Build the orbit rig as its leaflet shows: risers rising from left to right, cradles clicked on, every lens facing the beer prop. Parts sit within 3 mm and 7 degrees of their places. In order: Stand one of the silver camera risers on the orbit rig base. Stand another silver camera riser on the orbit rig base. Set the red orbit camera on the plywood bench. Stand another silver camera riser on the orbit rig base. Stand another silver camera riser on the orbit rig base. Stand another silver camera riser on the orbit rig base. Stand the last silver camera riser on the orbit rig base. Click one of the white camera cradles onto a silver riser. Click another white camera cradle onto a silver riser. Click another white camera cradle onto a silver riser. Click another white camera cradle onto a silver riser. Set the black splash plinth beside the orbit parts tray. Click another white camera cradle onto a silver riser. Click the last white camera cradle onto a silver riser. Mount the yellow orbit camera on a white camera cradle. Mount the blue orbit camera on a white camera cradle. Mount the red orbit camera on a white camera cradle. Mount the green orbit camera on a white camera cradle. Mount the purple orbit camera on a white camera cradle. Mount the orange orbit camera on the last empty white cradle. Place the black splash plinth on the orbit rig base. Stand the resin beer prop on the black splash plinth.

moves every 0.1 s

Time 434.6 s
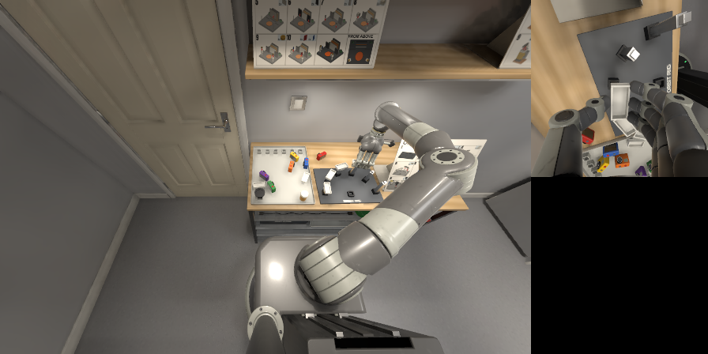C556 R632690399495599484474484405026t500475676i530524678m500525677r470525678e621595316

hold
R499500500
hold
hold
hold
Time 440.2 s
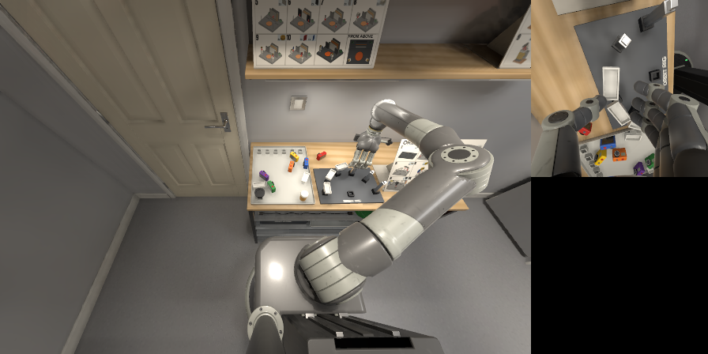C556 R624684397497599486474486404043t500466676i530532678m500532678r470532678e621588313

R450485487e497477489
R445494485e494478493
R443500484e493482497
R441504484e492485500
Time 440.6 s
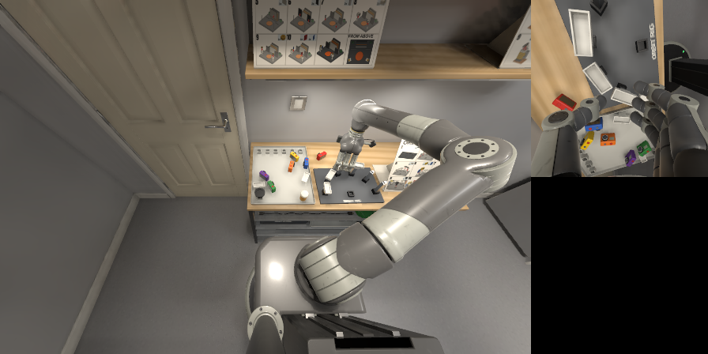C556 R599682390498599487474486404043t500466676i530532678m500532678r470532678e619578309

R441505484e490487504
R442505484e489488506
R442505484e488490509
R442505485e487491511
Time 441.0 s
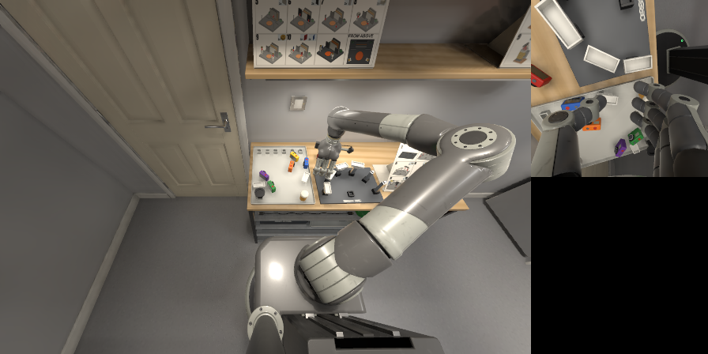C556 R573684383497599486474486405043t500466676i530532678m500532678r470532678e614572312

R442505485e484492514
R443504484e482492515
R442504484e481493517
R442505484e479495519
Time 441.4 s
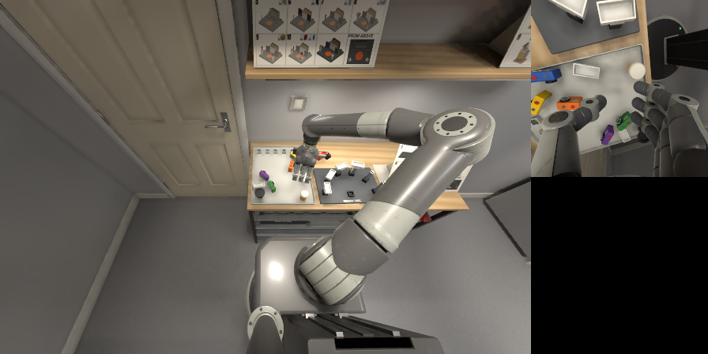C556 R547686376497599486474486405043t500466676i530532678m500532678r470532678e606568319

R443505484e476496521
R443505484e474497521
R443504484e472498522
R442505484e469500523
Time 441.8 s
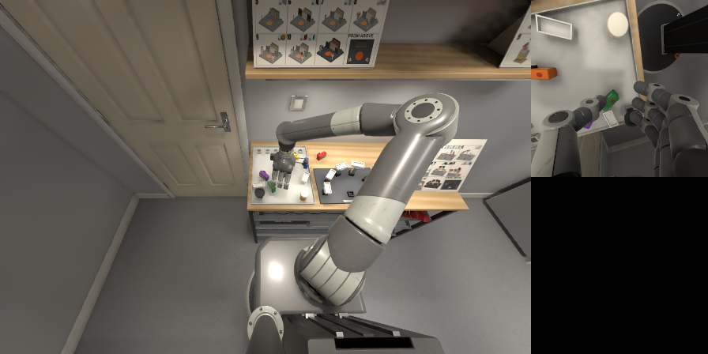C556 R522688368497599486474486405043t500466676i530532678m500532678r470532678e593567329

R443507485e467502524
R449510486e467505522
R457512488e471507519
R469513491e478508515
